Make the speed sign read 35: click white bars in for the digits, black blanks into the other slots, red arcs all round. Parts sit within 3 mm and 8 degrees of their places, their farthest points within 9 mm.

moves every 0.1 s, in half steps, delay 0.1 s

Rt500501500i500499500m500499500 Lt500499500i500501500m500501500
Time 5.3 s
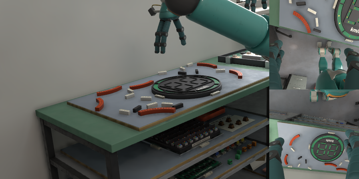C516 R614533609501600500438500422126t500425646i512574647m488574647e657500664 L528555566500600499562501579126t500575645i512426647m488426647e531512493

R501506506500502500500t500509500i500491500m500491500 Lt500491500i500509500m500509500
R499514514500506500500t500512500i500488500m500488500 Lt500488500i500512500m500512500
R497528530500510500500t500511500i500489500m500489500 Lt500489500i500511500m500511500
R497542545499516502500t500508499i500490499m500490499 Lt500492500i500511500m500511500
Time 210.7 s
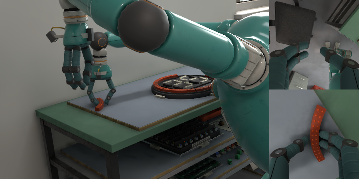C516 R459609598494600499401494491018t500482646i512518647m488517647e530552628 L462558476498600495534506594023t500521645i512480646m488480646e503520419

Rt500505500i500495500m500494500
Rt500501499i500499499m500498499
Rt500507497i500495498m500494497
Rt500513494i500491496m500490495
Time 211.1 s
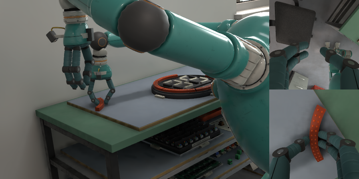C516 R459609598494600500401494491016t500483646i512516647m488515647e530552628 L462558476498600494534506594023t500521645i512480646m488480646e503520419

R500498500t500517492i500488495m500487494
R502490501e502488501
R506480505m500488496
R522472514500498500500t500516494
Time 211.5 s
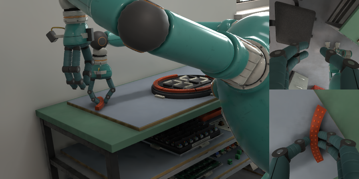C516 R459607598494600499401494491013t500484645i512515646m488514646e531550629 L462557476498600495534506594023t500521645i512480646m488480646e503519419

R540468527500494500500i500488496
R562466541500486500500
R579470551500476500500
R587478557500470500500
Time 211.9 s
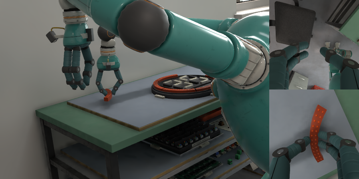C516 R472600606494600499402494481014t500485645i512516646m488515647e542547640 L462558476498600495534506594023t500521645i512480646m488480646e503519419

R587482557500470500500e584482562
R588488555501470498500e588480555
R587490557501470498500
R589492558501470498500
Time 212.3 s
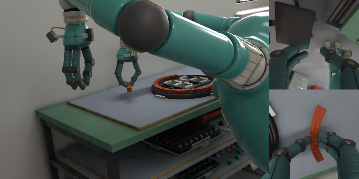C516 R491598619494600498409494459014t500485645i512516646m488515647e561544653 L462558476498600495534506594023t500521645i512480646m488480646e503520419

R589492558500470500500
R589496558500470500500
R587498557501470498500
R588498555501470498500
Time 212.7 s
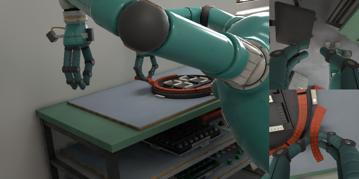C516 R510596632495600497420494440014t500485645i512516646m488515647e582540660 L462557476498600495534506594023t500521645i512480646m488480646e503520419

R590498556500470500500
R589500558500470500500
R589502558501470498500
R587504557501470498500
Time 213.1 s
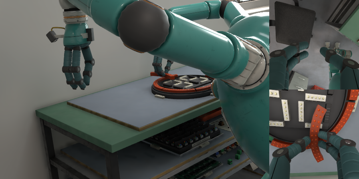C516 R529596644496600496436494423014t500485645i512516646m488515647e605534659 L463558476498600495534506594023t500521645i512480646m488480646e503520419

R587504557501470498500
R588506555501470498500
R586508556500470500500e575472466
R574508547500474500500e559482471
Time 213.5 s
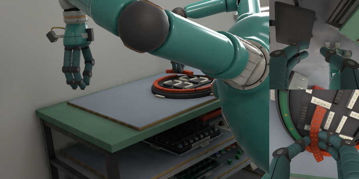C516 R549598656497600495454494411014t500485645i512516646m488515647e623526653 L462557476498600495534506594023t500521645i512480646m488480646e503520419

R559508538500478500500
R540510527501486498500
R523508517501492498500
R510504507
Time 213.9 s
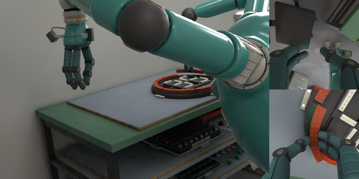C516 R558599663498600494465494407014t500485645i512516646m488515647e630524649 L462558476498600494534506594023t500521645i512480646m488480646e503519419

hold
hold
hold
R501510496501496498500
R502520494501494498500
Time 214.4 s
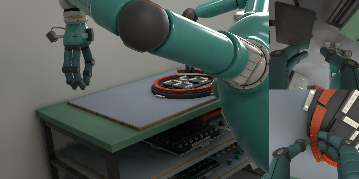C516 R558600663498600495465494406014t500485645i512516646m488515647e630524649 L462558476498600494534506594023t500521645i512480646m488480646e503519419

R502520497501496498500
R500514500
R499512502
R500512500
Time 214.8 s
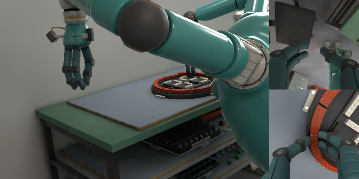C516 R559604662499600495468495405014t500485645i512516646m488515647e629525650 L462558476498600494534506594023t500521645i512480646m488480646e503519419

hold
R500504500
hold
hold
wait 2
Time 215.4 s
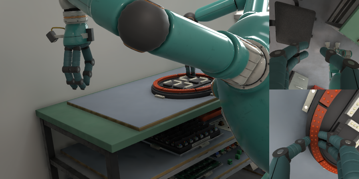C516 R558604662499600495468495405014t500484645i512516646m488515647e628525650 L462558476498600495534506594023t500521645i512480646m488480646e503519419

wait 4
Rt500508497i500493498m500493498
Rt500501500i500499500m500499500
Rt500499500i500501500m500501500
Rt500497500i500503500m500503500
Rt500496500i500504500m500504500
hold
Rm500504500
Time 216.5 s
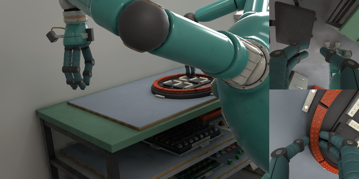C516 R559605662499600495468495405021t500480646i512520647m488517647e628525650 L462558476498600494534506594023t500521645i512480646m488480646e503519419

Ri500500499
R500494500501500498500i500499500m500504501
R498480499507500498500m500504501
R500474503512502497500
R508476516515504496500t500499500i500501500m500500499
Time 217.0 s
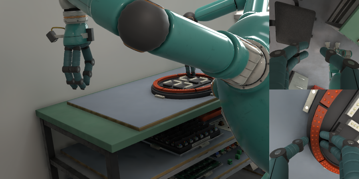C516 R558602662500600499468499405024t500480646i512520646m488521647e629524649 L462558476498600494534506594023t500521645i512480646m488480646e503519419

R511486523515504496500m500499500
R510498520511502496500m500499500
R504506511507500498500
R502512504
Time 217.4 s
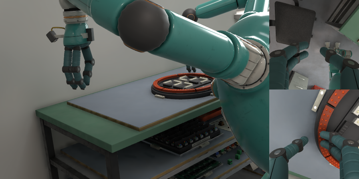C516 R561600667503600508466509406025t500479646i512520646m488521647e629523649 L462557476498600494534506594023t500521645i512480646m488480646e503519419

R502516501
R500518500
R500526500
R500532503501502498500
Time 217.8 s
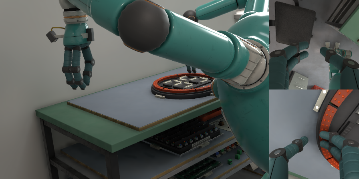C516 R560602666503600509466509406023t500479646i512519645m488519645e629523649 L463557476498600495534506594023t500521645i512480646m488480646e503519419

R501534506m500503502
Ri500504504
R503532510i500506505m500506504
Ri500507506m500507505
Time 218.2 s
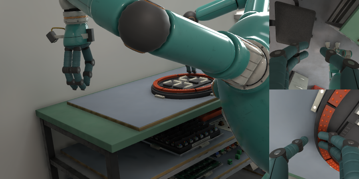C516 R560602666502600508465509407020t500479646i512516643m488516644e629523649 L463558475498600495534506594023t500521645i512480646m488480646e503519419

Ri500508506m500508505
R503522510t500492500i500518506m500518505
R503502510t500483500i500531505m500530504
R499478504501500498500t500479500i500540502m500536502
R490454490500498500500i500540499m500538499e504506501
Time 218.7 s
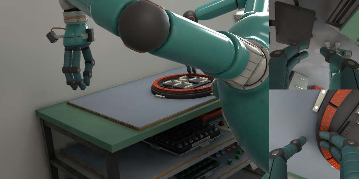C516 R561601667503600508465509407045t500468646i512529648m488531648e629523649 L463558476498600494534506594023t500521645i512480646m488480646e503519419

R477434481499500502500i500518497m500514498
R461422469495500504500i500495499m500496499
R448420462493500502500i500487500m500488500
R439424458492500501500i500488500
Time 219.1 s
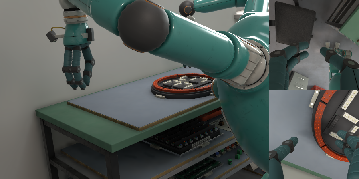C516 R554586662502600506465506406077t500457646i512552647m488550647e626525651 L463557476498600495534506594023t500521645i512480646m488480646e503519419

R434430454492500501500m500495500
R434432451493500502500
R432434450492500504500
R432438450492500504500
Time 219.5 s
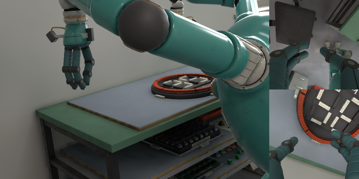C516 R540571652500600500465501406070t500456646i512543646m488544647e610529657 L462557476498600494534506594023t500521645i512480646m488480646e503519419

R436444453493500502500
R445454460494500501500
R460466470496500502500
R473478480496500502500
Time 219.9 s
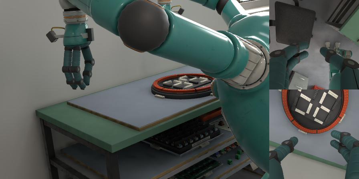C516 R527560642499600496465496406070t500456646i512543646m488543647e593532659 L462558476498600494534506594023t500521645i512480646m488480646e503519419

R486488489
hold
R498500499
hold
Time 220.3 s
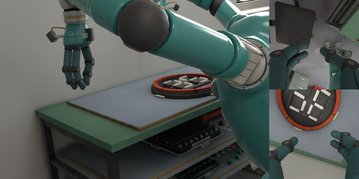C516 R524557640498600495465494407070t500456646i512543646m488543647e590532659 L462558476498600494534506594023t500521645i512480646m488480646e503519419

hold
hold
hold
hold
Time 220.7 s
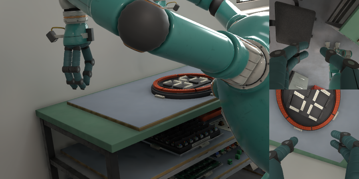C516 R524557640498600495465494407070t500456646i512543646m488543647e590532659 L462558476498600494534506594023t500521645i512480646m488480646e503519419

hold
hold
hold
hold
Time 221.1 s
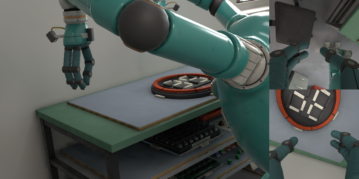C516 R524557640498600495465494407070t500456646i512543646m488543647e590532659 L462558476498600494534506594023t500521645i512480646m488480646e503519419

done
